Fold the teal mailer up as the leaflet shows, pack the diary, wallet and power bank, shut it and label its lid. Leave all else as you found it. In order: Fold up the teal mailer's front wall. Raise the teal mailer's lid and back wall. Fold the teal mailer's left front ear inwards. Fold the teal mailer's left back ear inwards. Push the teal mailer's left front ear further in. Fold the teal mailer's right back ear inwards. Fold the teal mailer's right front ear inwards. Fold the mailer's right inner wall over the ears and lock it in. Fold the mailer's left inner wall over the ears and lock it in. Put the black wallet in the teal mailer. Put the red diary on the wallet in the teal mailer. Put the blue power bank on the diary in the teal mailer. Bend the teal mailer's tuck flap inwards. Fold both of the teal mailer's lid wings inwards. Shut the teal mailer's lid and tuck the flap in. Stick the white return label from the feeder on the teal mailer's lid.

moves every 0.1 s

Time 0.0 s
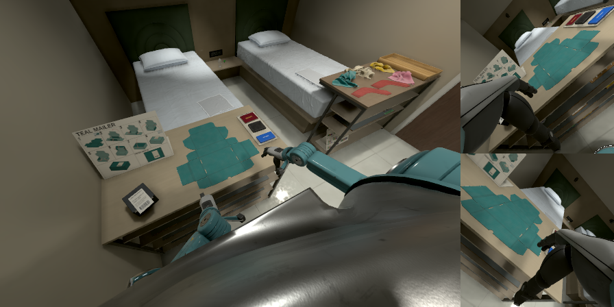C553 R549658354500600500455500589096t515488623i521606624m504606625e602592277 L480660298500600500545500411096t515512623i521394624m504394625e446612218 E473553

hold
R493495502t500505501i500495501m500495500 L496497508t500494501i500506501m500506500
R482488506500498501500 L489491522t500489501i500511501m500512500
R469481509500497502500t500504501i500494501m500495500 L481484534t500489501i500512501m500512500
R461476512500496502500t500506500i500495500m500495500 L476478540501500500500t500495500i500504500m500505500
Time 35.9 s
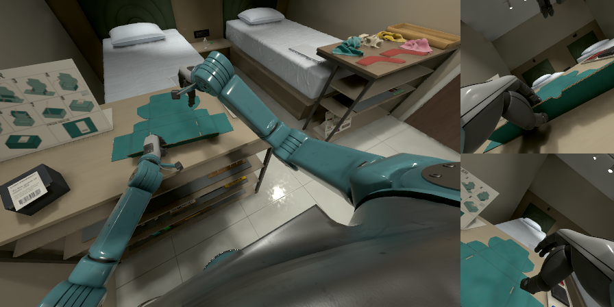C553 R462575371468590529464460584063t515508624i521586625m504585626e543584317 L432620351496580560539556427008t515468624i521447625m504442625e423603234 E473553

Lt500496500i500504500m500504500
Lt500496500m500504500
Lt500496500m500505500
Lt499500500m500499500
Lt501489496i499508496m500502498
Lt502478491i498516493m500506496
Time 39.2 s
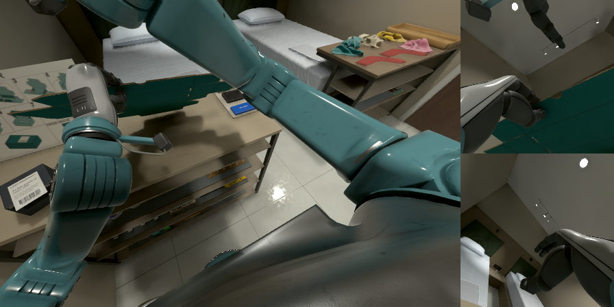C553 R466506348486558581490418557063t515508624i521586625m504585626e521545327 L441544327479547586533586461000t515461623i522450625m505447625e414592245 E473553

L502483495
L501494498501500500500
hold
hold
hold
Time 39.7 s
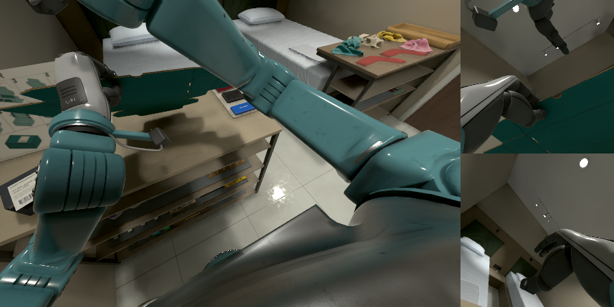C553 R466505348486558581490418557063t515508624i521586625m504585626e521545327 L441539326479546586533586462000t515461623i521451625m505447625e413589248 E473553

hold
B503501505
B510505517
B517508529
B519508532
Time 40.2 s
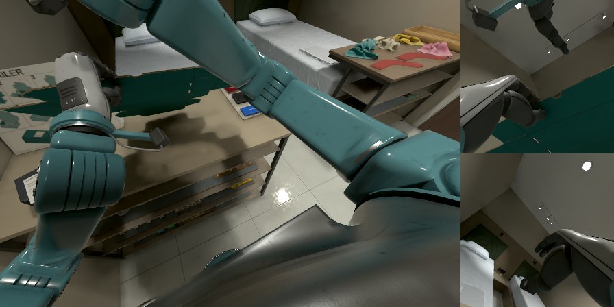C553 R466506348486558581490418557063t515508624i521586625m504585626e523545326 L441539326479546586533586462000t515461623i521451625m505447625e414589249 E473553

B513505521
hold
hold
R502499499
hold
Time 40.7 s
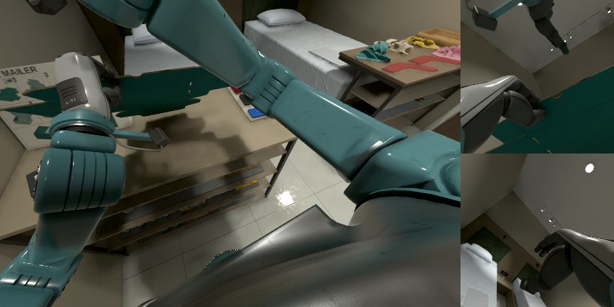C553 R466505348486558581490418557063t515508624i521586625m504585626e521545327 L441539326479546586533586462000t515461623i521451625m505447625e413589248 E473553

hold
Lt507474488m500510494
hold
hold
R502501501t500501500i500499500m500499500 L500500501500501500500
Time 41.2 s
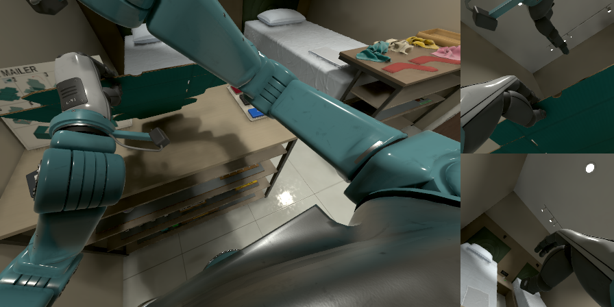C553 R466506348486558581490418557063t515508624i521586625m504585626e521545327 L441539326479546586533586461000t515461623i521450625m503448624e413589248 E473553

R512503507497503504500t500505500i500495500m500495500e498513497 L500499507500505500500
R524506514494506508500t500501500i500499500m500499500e496524494 L500498515500510500500
R533509520491508511500t500509500i500495500m500497499e497529492 L500498522500514500500
R540510524490509512500t500502500i500498500m500498500e500527493 L501498526499517500500
R543511525490510513500t500508500i500495500m500496500e500523493 L501498527499519500500
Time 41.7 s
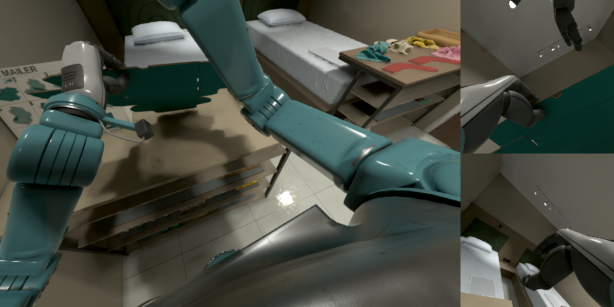C553 R479509355485565575508425566052t515514624i521581625m504581625e520556324 L442539334496548588525585455000t515461623i521450625m503448624e406585247 E473553

R543512526489511513500t500499500i500499500m500499500e501519494 L501498526500518500500
R540514526489511513500e503515496 L500498521500515499500
R538518525489511513500i500501500e506514497 L500497516500511499500
R534526524490511513500e508518497 L500498509500506500500
R529532524490510513500e510521496 L500499503
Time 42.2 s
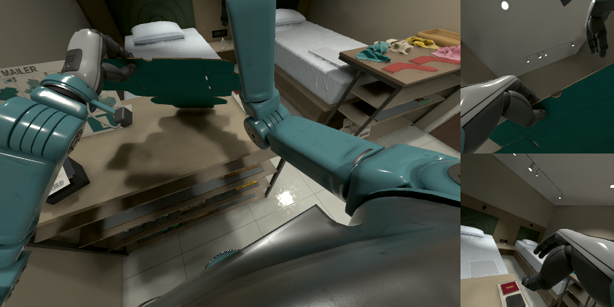C553 R501520369480575563540448575052t515514624i521580625m504580625e522565322 L443538344516549585514585449000t515461623i521450625m503448624e399578246 E473553

R525539523489510513500
R522543522489510513500
R520546521489510513500
R519547522490511513500
R518547522490511512500
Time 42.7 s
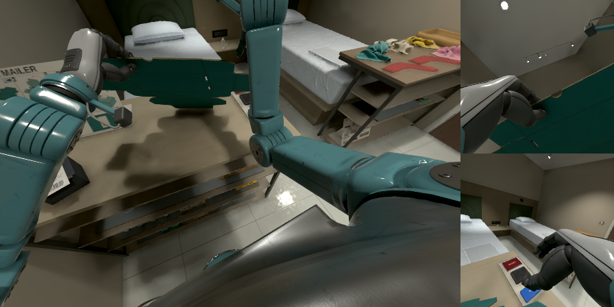C553 R511541380472580553561472574052t515513624i521580625m504580625e526578316 L443538344516549586514585449000t515461623i521450625m503448624e399578246 E473553

R519546522489510513500
R519546521489510513500e507514491
R519546521489510513500
R520547521490510513500
R519546521490510513500
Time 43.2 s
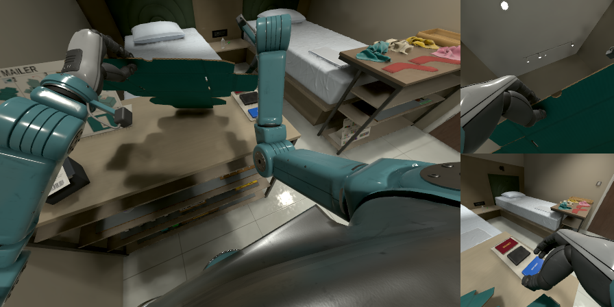C553 R522569392460582542578506562052t515513624i521580625m504580625e529585312 L443538344516549586514585449000t515461623i521450625m503448624e399578246 E473553

R516542519490510513500
R513537516489510513500
R508530511489510513500
R504522508490510513500
R501516504490510513500
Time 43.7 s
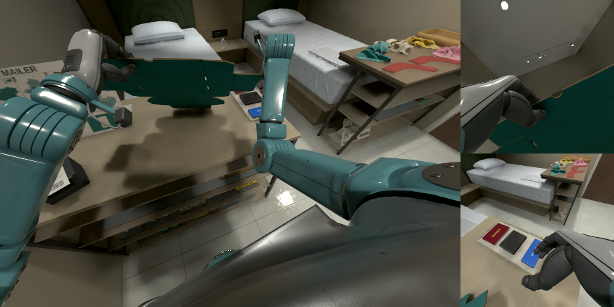C553 R526585398447578534582537544052t515513624i521580625m504580625e528584312 L443538344516549586514585449000t515461623i521450625m503448624e399578246 E473553

R499513502489510513500
R498511501489510513500
R497510501489510513500
R497510501489510513500
R497510501489510513500
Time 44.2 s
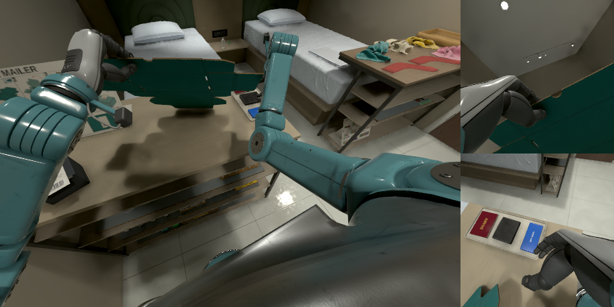C553 R525591399435570530576563519052t515513624i521580625m504580625e526578316 L443538344516549586514585449000t515461623i521450625m503448624e399578246 E473553

R498511501489510512500
R498511501490510512500
R498511501490510513500
R498512500489510513500 Lt506475488i497522488
R498511500489510513500
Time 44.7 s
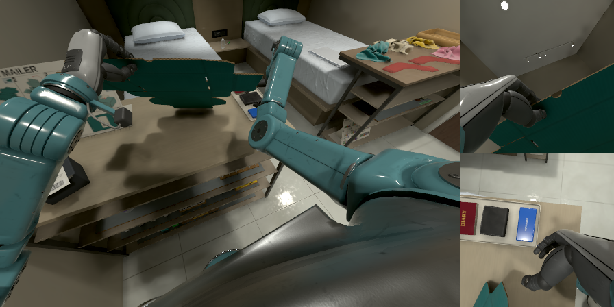C553 R523596399426560530562579495052t515513624i521580625m504580625e526573319 L443538344516549586514585449000t515462623i521451625m503448624e399578246 E473553

R497511500489510513500
R497511501489510513500
R497512501490510513500
R498509500492508511500
R499507500494506508500
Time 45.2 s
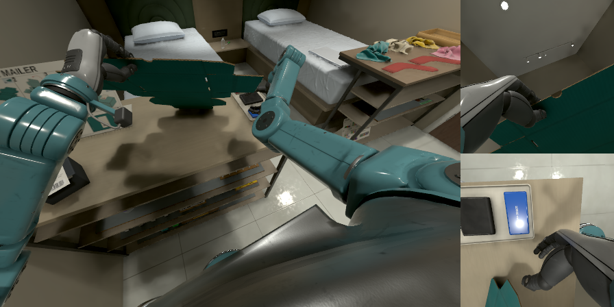C553 R521602399418547534537587469052t515513624i521580625m504580625e528570322 L443538344516549586514585449000t515462623i521451625m503448624e399578246 E473553

R499504500496503504500
hold
hold
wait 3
R501499500
R502499500
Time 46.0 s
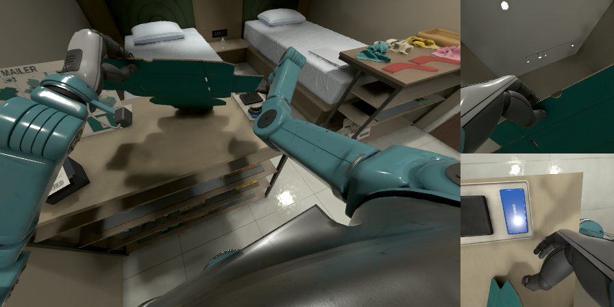C553 R521602400418546534535587466052t515513624i521580625m504580625e529569323 L443538344516549586514585449000t515462623i521451625m503448624e399578246 E473553

hold
R500500500
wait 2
L500503511500502500500
L499508519500503500500
L500520504499502500500
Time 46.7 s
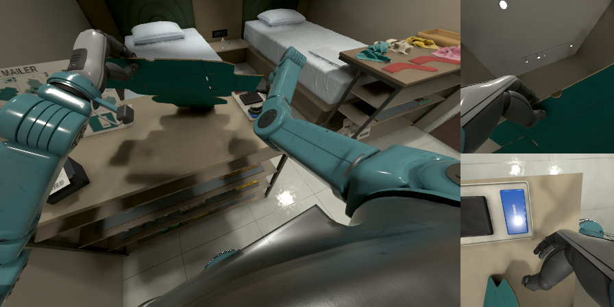C553 R521602400418546534535587466052t515513624i521580625m504580625e529569323 L443540348518549585513585448000t515462623i521451625m503448624e399578247 E473553

L501531481497499500500
L501536467496497501500
R499500499 L502536467496497501500
R493502497 L502536472497498501500
R486504495 L501534476498498501500e501518468
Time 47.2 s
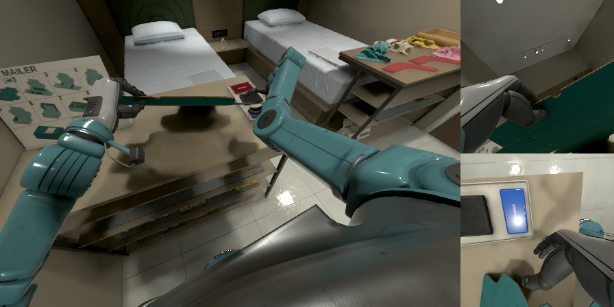C553 R520602399418546534535587466052t515513624i521580625m504580625e528569322 L444557335515555583514582444000t515462623i522451625m503448624e400590233 E473553

R481505493e491510491 L501533478
R479506492e494513489 L503533481
R480507492e495514489 L503534483
R481506492e495512490 L503533483
R482506493e497512491 L502530485
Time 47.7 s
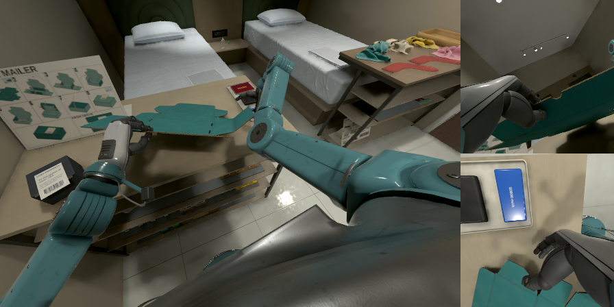C553 R510605395418546534535587466052t515513624i521580625m504580625e525575317 L444575324513555582514581443000t515462623i521452625m503448624e402597215 E473553

R484504494e499510492 L502524488
R490503496 L501514494
L501505498
hold
hold
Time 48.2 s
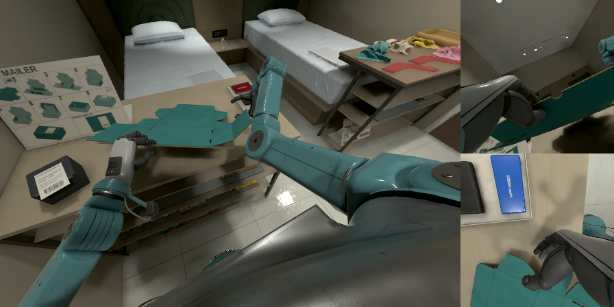C553 R506606393418546534535587466052t515513624i521580625m504580625e524578315 L444582321513555582514581443000t515462623i521451625m503448624e405600209 E473553

hold
R492509499502501502500t500505500i500495500m500495500e500507494
R483517498503502504500e501514489
R478520500502502505500t500505500i500495500m500495500e503515490
R477518503502501504500t500504500i500495500m500495500e506511495
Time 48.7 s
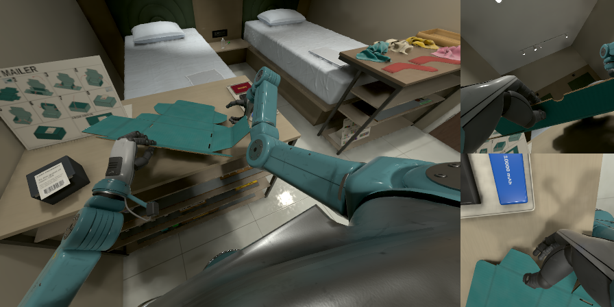C553 R499613394417541537530590468041t515518624i521574625m504575625e525582312 L444582321513556582513581443000t514462623i521452625m503447624e405600209 E473553

R477516506501501502500t500504500i500495500m500495500e506504500 Lt508474489m502512494
R477512508t500504500i500495500m500495500e505498504
R478511509t500504500i500495500m500495500e504494507 L501499501
R481509509t500504500i500495500m500495500e502492508
R489505505t500504500i500495500m500495500e500494505
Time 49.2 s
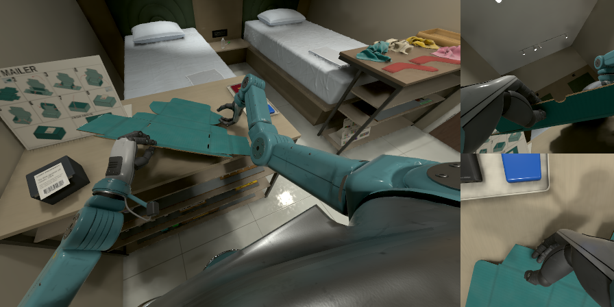C553 R488619398416540538529591469027t515524624i521566625m504566625e527581315 L444582321513555582513581443000t514462623i521452625m507447624e405600209 E473553

R496502501t500504500i500495500m500496500 L500499501500500499500
Rt500505500i500495500m500496500
Rt500505500i500495500m500496500
Rt500505500i500494500m500496501 Lt508473488m498510494
Rt500505500i500494500m500496501
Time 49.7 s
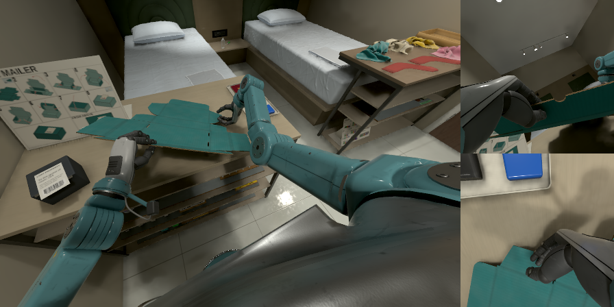C553 R488619398416540538529591469014t516530625i521559626m504559625e527580315 L444581321513556582514581443000t515462623i521452625m506448624e405600209 E473553

Rt500505500i500494500m500496500
Rt500505500i500494500m500495500
Rt499505500i500495500m500495500
Rt499505500m500496500
Rt500505500 Lt509473488
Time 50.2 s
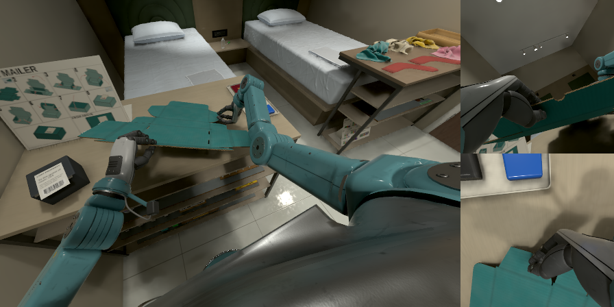C553 R488619398416540538529591469000t515538625i521551626m504551625e527580315 L444581321513555582514581443000t515462623i521452625m505448624e405600209 E473553

Rt500505500m500499500
Rt501508497i500494498m500497499
Rt502515494i499489495m500495498
Rt501508497i499494497m500498499
Rt501503499i499498499m500501500
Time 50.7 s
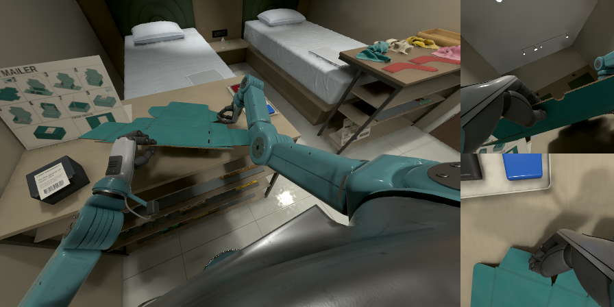C553 R488619398416540538529591469000t515542624i521551625m504549624e527580315 L444581321513555582514581443000t515462624i521452625m505448624e405600209 E473553

Rm500501500
Rt501502499i500497499
Rm500499500
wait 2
R499494505506499499500 L502504500499499499500
R498488510511497498500e503504498 L504507500497498499500
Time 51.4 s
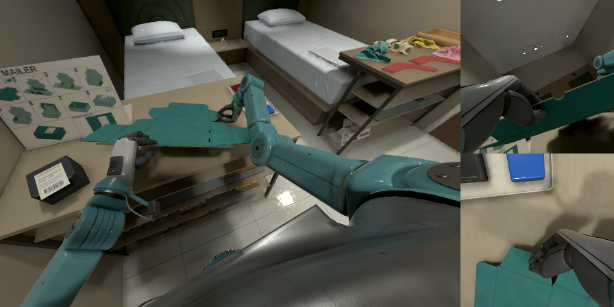C553 R487618399416539539529591471000t515541624i521551625m504549625e527581315 L444582321513556582515581443000t515462624i521452625m505448624e405600209 E473553

R498483513515496498500e506506498 L506510499496496499500
R498481515517496498500e504505497 L507512500495496499500
R496481516518494497500e502502498 L510516501493495499500
R494484516518492497500e502499501 L512519503490494498500
R494491516514491498500 L516522505487493497500
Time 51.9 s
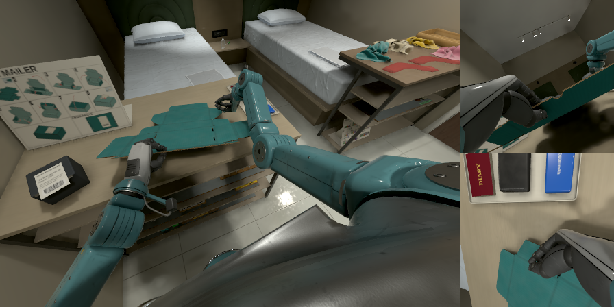C553 R485608407413530540535593506000t515541624i521551625m504549625e529582315 L449591322508567574523571434000t516463624i521452625m505449623e413604212 E473553

R493497515510489498500 L519524508484493497500
R491502513507488498500i500498499 L520525509482494497500
R491505511505488498500 L520524510481494496500
R492506509505488498500 L519525510481494496500
R493506507506489498500 L518524510481495496500
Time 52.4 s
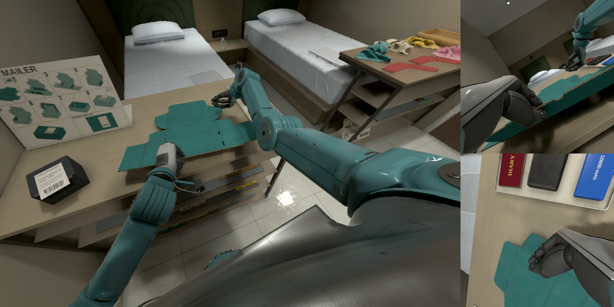C553 R480610413408530524535590525000t515541624i521551625m504549625e531572322 L459605326505587550535545418000t516463624i521452625m505449623e427607225 E473553

R494506504507489498500 L515525510481496495500t508472487i497520489m500508496e520495526
R495505501508490498500 L511524511482497494500
R498500497510490498500 L508523512483498493500
R501496493512490498500 L505520511484499493500e505491523
R503490490515490498500 L502514507488500495500e496491519
